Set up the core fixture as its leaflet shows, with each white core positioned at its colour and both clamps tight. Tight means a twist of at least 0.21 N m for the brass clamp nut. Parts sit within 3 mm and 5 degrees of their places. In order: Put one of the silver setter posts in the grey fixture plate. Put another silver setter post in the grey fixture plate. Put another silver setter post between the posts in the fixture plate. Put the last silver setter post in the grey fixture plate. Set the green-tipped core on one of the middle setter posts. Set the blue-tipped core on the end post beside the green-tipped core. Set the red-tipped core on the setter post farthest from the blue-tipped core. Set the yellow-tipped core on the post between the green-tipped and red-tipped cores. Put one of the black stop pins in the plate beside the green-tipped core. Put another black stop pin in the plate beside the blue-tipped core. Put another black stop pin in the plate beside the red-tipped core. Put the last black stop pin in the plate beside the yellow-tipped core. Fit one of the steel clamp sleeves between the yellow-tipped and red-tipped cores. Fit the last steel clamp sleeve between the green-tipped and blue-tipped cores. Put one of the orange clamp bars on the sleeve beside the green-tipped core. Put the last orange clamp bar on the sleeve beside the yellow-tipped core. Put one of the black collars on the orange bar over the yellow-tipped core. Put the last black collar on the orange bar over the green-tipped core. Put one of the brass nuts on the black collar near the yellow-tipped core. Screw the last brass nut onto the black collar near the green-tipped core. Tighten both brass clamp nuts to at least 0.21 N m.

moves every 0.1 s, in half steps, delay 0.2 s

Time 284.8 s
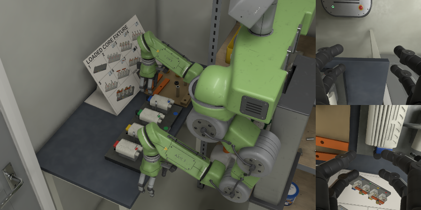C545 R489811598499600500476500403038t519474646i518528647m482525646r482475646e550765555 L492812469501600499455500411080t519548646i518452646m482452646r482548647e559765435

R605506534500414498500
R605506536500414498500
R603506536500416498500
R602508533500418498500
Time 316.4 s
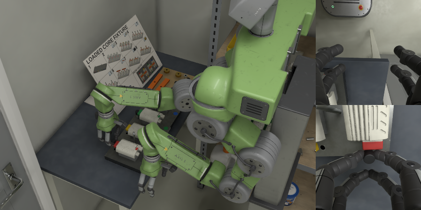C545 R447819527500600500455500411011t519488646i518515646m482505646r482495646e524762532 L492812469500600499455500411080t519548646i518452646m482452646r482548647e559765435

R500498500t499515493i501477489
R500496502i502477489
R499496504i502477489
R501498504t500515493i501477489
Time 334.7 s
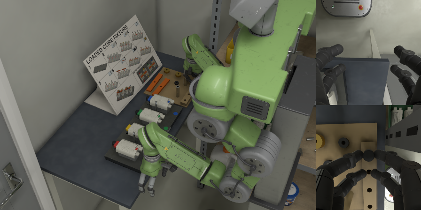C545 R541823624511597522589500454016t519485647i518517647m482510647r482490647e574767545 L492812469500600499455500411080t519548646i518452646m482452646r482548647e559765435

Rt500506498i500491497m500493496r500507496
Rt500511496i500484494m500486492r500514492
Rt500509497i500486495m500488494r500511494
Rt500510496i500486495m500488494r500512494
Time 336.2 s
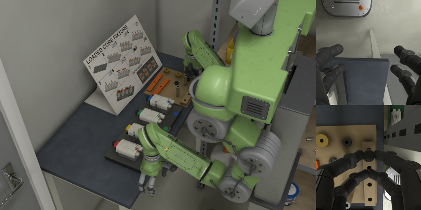C545 R541816624511597522589501454012t519487646i518515646m482505646r482495646e574765545 L492812469500600499455500411080t519548646i518452646m482452646r482548647e559765435

R398452468498538500500t500515493i500478490m500481489r500519489
R385460464500542500500t500516493i500477490m500479489r500520489
R382466457500546500500
R387472450500548502500
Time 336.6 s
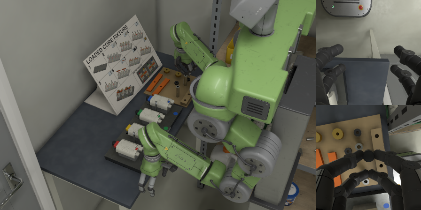C545 R528805620515597519579500439012t519487646i518515646m482505645r482495645e567760551 L492812469500600499455500411080t519548646i518452646m482452646r482548647e559765435

R399480434500550502500
R408488417500550502500e443466499 Le500502500
R418494405500550502500
R423496402500548502500
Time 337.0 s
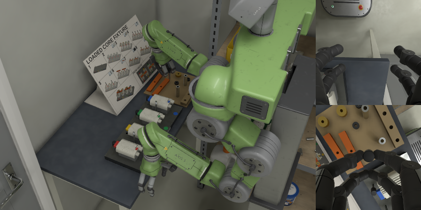C545 R504800609521597513553500415012t519487646i518515646m482505646r482495645e552754556 L492812469500600499455500411080t519548646i518452646m482452646r482548647e559765435

R423500400498550502500
R423500400498550502500
R425500402498550502500
R423498402500550502500
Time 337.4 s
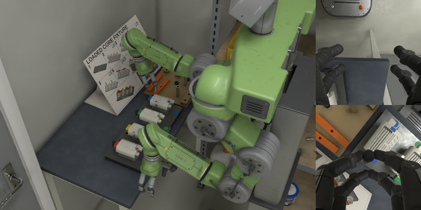C545 R486799589524597505519501402012t519487646i518515646m482505646r482495645e540750553 L492812469500600499455500411080t519548646i518452646m482452646r482548647e559765435

R425498402500550502500
R427500403498548502500
R433512412498544502500
R443530426500540502500
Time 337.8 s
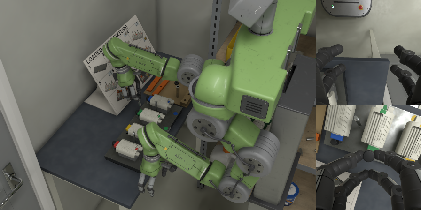C545 R470799568525597497483501401012t519487646i518515646m482505646r482495645e528748549 L492812469500600499455500411080t519548646i518452646m482452646r482548647e559765435

R463558450499526504500
R481578474499514504500
R496574491
R502552500
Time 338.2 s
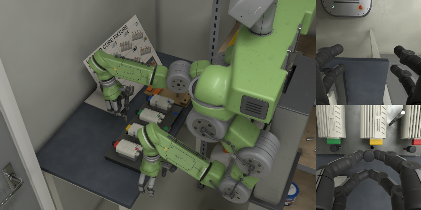C545 R457806552524597490457501410012t519487646i518515646m482505646r482495645e519753545 L492812469500600499455500411080t519548646i518452646m482452646r482548647e559765435

R506528503
hold
hold
hold
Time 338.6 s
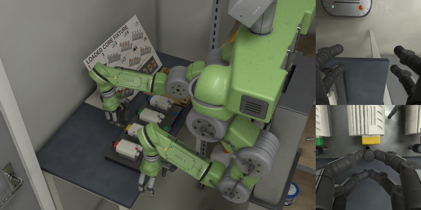C545 R457817551523597489454501411012t519487646i518515646m482505646r482495645e519758545 L492812469500600499455500411080t519548646i518452646m482452646r482548647e559765435

hold
hold
hold
R504500503
hold
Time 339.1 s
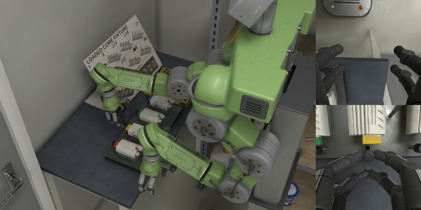C545 R457817551522597489455500411012t519487646i518515646m482505646r482495645e519758545 L492812469500600499455500411080t519548646i518452646m482452646r482548647e559765435

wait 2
R504498499
R507500497
R509504498
R509504498
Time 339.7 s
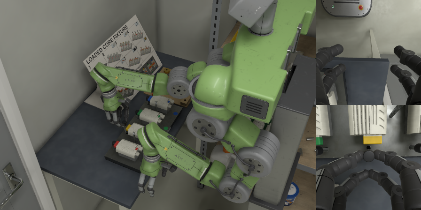C545 R457818551522597489455500411012t519487646i518515646m482505646r482495645e519758545 L492812469500600499455500411080t519548646i518452646m482452646r482548647e559765435

R509504498
R504506499
R502510498
R502510500
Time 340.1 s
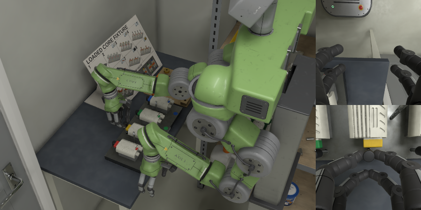C545 R458819550522597489455500411012t519487646i518515646m482505646r482495645e521760545 L492812469500600499455500411080t519548646i518452646m482452646r482548647e559765435

R502510500
R502508500
R504510501
R504510501
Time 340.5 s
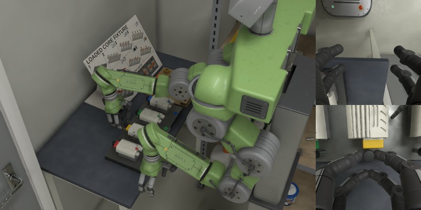C545 R458821550522597489455500411012t519487646i518515646m482505646r482495645e521760545 L492812469500600499455500411080t519548646i518452646m482452646r482548647e559765435

R502510500
R502508500
R502506500
hold
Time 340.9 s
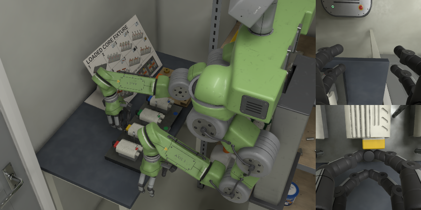C545 R458824550522597489455500411012t519487646i518515646m482505646r482495645e521760545 L492812469500600499455500411080t519548646i518452646m482452646r482548647e559765435

R504502499
hold
hold
Rt500508497i500488495m500489495r500511495
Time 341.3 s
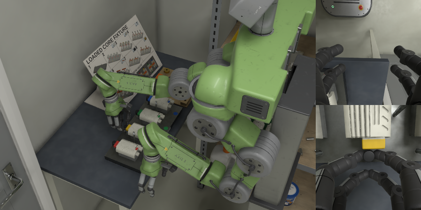C545 R458824550522597489455500411012t519487646i518515646m482505646r482495645e520760545 L492812469500600499455500411080t519548646i518452646m482452646r482548647e559765435

R502500500t500499500i500499500m500499500r500501500
Ri500501500m500501500r500499500
Rt500499500i500501500m500501500r500499500
Rt500499499i500502499m500502499r500498499
R502494500t500498500i500502500m500502500
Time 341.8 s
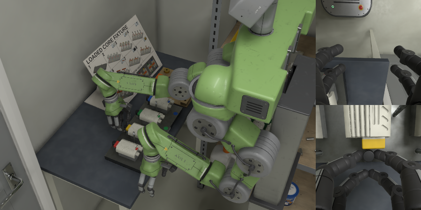C545 R458824550522597489455500411015t519485647i518516647m482507646r482493646e520760545 L492812469500600499455500411080t519548646i518452646m482452646r482548647e559765435

R502478498t500491500i500509500m500513500r500487500
R506460503500502502500t500486500i500513500m500519500r500481501
R512452525503512505500t500489500i500510500m500517500r500483501
R521452553506524509500t500495500i500504500
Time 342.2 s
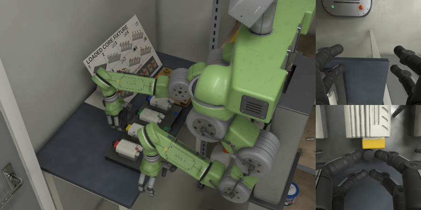C545 R458823550522597489455500411021t519482646i518520647m482510646r482490645e521760545 L492812469500600499455500411080t519548646i518452646m482452646r482548647e559765435

R533464586510538514500
R542476610513550517500r500498500
R549484619517556517500
R553488618519558516500
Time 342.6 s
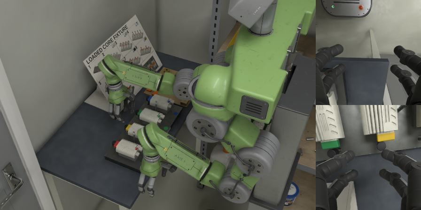C545 R461814560513599491441500419041t519472646i518528647m482527646r482473647e527764548 L492812469501600500455500411080t519548646i518452646m482452646r482548647e559765435

R567492606524558515500
R582496593526560511500
R595498581527560509500
R602500576527562507500
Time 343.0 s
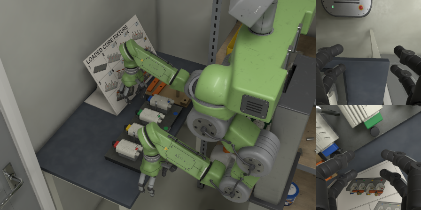C545 R472811585498600502413499450041t519472646i518528647m482527646r482472647e540771553 L492812469501600499455500411080t519548646i518452646m482452646r482548647e559765435

R602500572530560504500
R602502572529560499500
R602502572529560495500
R602502574530562493500
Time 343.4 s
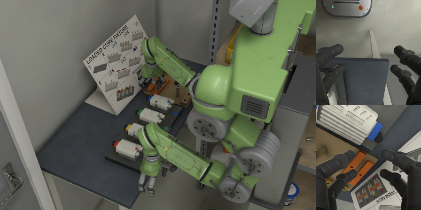C545 R492811602497598522400499492041t519472646i518528647m482527646r482472647e554778551 L492812469500600499455500411080t519548646i518452646m482452646r482548647e559765435

R600502574529560489500
R598502574527560487500
R591504568525556486500
R578508560521548486500
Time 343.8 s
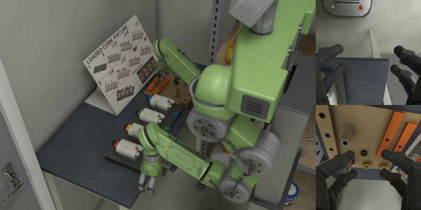C545 R514811618514591539406500535041t519472646i518528647m482527646r482472647e561781550 L492812469500600499455500411080t519548646i518452646m482452646r482548647e559765435

R555516541514534488500
R532522522507518493500
R513516509505508497500
hold
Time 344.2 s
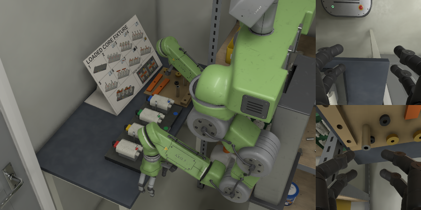C545 R530813631535583542424500564041t519472646i518528647m482527646r482472647e561781553 L492812469500600499455500411080t519548646i518452646m482452646r482548647e559765435

hold
hold
R502498498
hold
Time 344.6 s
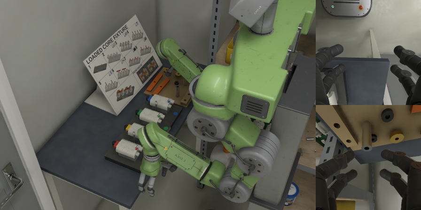C545 R532815632538582542426500567041t519472646i518528647m482527646r482472647e561781553 L492812469500600499455500411080t519548646i518452646m482452646r482548647e559765435

R502498498
R503498496
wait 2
R500498498
hold
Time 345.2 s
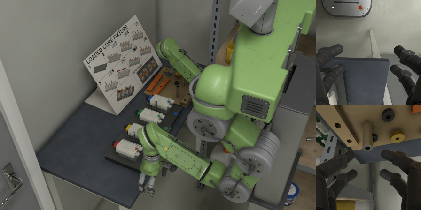C545 R532815632538582542426500567041t519472646i518528647m482527646r482472647e562781553 L492812469500600499455500411080t519548646i518452646m482452646r482548647e559765435

R502506498t500505500i500495500m500496500r500505500
R504520499
R504528499t500505500i500495500r500505500
R502526498t500505500i500495500m500496500r500505500
R502516498t500505500i500495500m500496500r500505500
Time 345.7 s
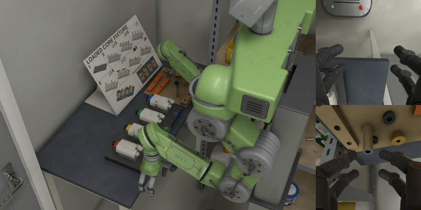C545 R532818632538582542426500567032t519476646i518524647m482524646r482476647e562782553 L492812469500600499455500411080t519548646i518452646m482452646r482548647e559765435

R502508498500500500500t500505500i500495500m500496500r500505500
Rt500505500i500495500m500496500r500505500
Rt500504500i500495500m500496500r500505500
Rt500504500i500495500m500496500r500505500
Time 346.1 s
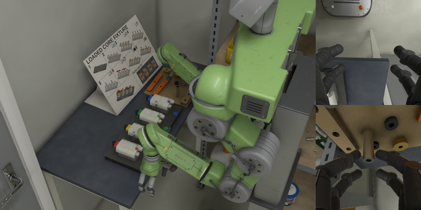C545 R532821632538582542426500567021t519482646i518519647m482520646r482481647e563782552 L492812469500600499455500411080t519548646i518452646m482452646r482548647e559765435

Rt500505500i500495500m500496500r500505500
Rt500499500i500500499m500496501r500505500
Rt500499500m500496501r500505500
Ri500500499m500495500r500505500
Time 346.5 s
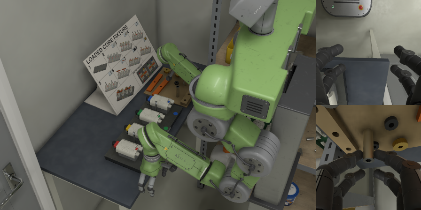C545 R532821632538582542426500567014t519485647i518516647m482516646r482487647e563782552 L492812469500600499455500411080t519548646i518452646m482452646r482548647e559765435

Rm500494500r500505500
Ri500500501m500494500r500505500
Rm500495500
Rt500502499i500498499m500498499r500502499
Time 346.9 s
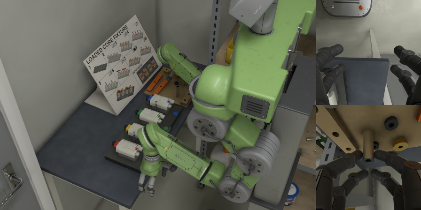C545 R532821632538582542426500567017t519484647i518517646m482510647r482493647e563782552 L492812469500600499455500411080t519548646i518452646m482452646r482548647e559765435

Rt500506498i500492497m500493497r500507497
Rt500510497i500488495m500488494r500512494
Rt500510496i500486495m500486493r500514493
hold
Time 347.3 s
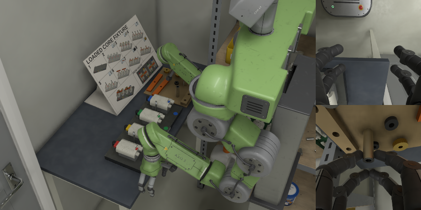C545 R532821632538582542426500567014t519486646i518516646m482507647r482495646e563782552 L492812469500600499455500411080t519548646i518452646m482452646r482548647e559765435

Rm500487494
R500492498
R500482498
R500476498
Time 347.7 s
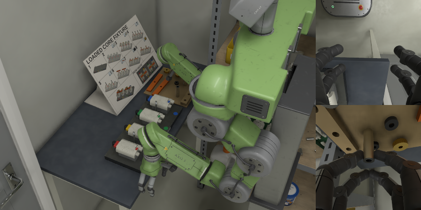C545 R532821632538582542426500567013t519487646i518515646m482507646r482496646e563782552 L492812469500600499455500411080t519548646i518452646m482452646r482548647e559765435

R502474498
R498468498
R495462495
R479452482500496500500
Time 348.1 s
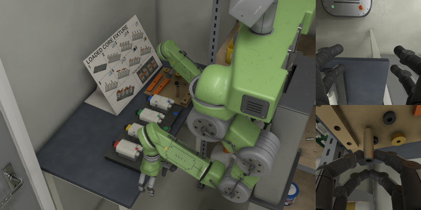C545 R532817632538582542426500567013t519487646i518515646m482507646r482496646e562782553 L492812469500600499455500411080t519548646i518452646m482452646r482548647e559765435

R454442463500494500500
R429436444500492498500
R413434433500490498500
R410434428498488500500
